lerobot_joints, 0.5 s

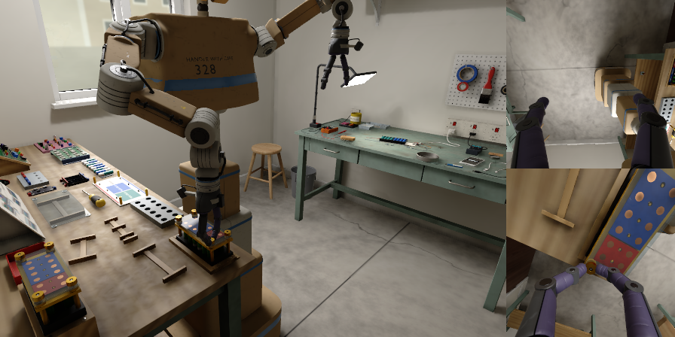R joints 68 33 -97 77 -67 -14 18, 394 -289 892, 0 0 -100, -42 91 0, 11, tips 0 -13 145, 0 14 146. L joints 135 39 -116 108 -84 33 -117, 362 304 1242, 0 0 -100, 0 -100 0, 126, tips 0 75 146, 0 -74 147. Torso joints 666. Base. Camera 984 -708 1371, -67 65 -36, 70 72 0
{"right_j1.pos": 68.1, "right_j2.pos": 33.2, "right_j3.pos": -97.2, "right_j4.pos": 77.2, "right_j5.pos": -66.7, "right_j6.pos": -14.0, "right_j7.pos": 17.8, "right_grip.pos": 9, "right_thumb_x.pos": 0.0, "right_thumb_y.pos": -13.5, "right_thumb_z.pos": 145.3, "right_index_x.pos": 0.0, "right_index_y.pos": 14.1, "right_index_z.pos": 145.6, "left_j1.pos": 134.7, "left_j2.pos": 39.4, "left_j3.pos": -116.2, "left_j4.pos": 108.1, "left_j5.pos": -83.9, "left_j6.pos": 32.8, "left_j7.pos": -117.4, "left_grip.pos": 100, "left_thumb_x.pos": 0.0, "left_thumb_y.pos": 74.6, "left_thumb_z.pos": 146.0, "left_index_x.pos": 0.0, "left_index_y.pos": -74.0, "left_index_z.pos": 146.6, "t1.pos": 666.4, "forward.pos": 0.0, "left.pos": 0.0, "turn_left.pos": 0.0}

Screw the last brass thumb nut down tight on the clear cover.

{"right_j1.pos": 67.4, "right_j2.pos": 33.6, "right_j3.pos": -95.7, "right_j4.pos": 77.6, "right_j5.pos": -67.5, "right_j6.pos": -14.9, "right_j7.pos": 23.8, "right_grip.pos": 0, "right_thumb_x.pos": 0.0, "right_thumb_y.pos": 10.1, "right_thumb_z.pos": 133.3, "right_index_x.pos": 0.0, "right_index_y.pos": -17.2, "right_index_z.pos": 127.6, "left_j1.pos": 134.8, "left_j2.pos": 39.6, "left_j3.pos": -116.1, "left_j4.pos": 108.4, "left_j5.pos": -84.0, "left_j6.pos": 32.8, "left_j7.pos": -117.2, "left_grip.pos": 100, "left_thumb_x.pos": 0.0, "left_thumb_y.pos": 74.6, "left_thumb_z.pos": 146.0, "left_index_x.pos": 0.0, "left_index_y.pos": -74.0, "left_index_z.pos": 146.6, "t1.pos": 666.4, "forward.pos": -0.1, "left.pos": 0.0, "turn_left.pos": 0.0}
